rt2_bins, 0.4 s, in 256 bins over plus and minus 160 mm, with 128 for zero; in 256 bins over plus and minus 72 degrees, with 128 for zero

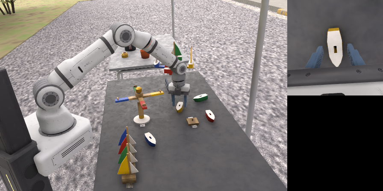R 627 -322 36, 0 0 -100, 26 -97 0, 54. Base. Camera -477 -873 737, 72 52 -46, 55 -83 -9

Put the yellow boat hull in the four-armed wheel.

0 128 128 118 128 128 128 247 128 128 128
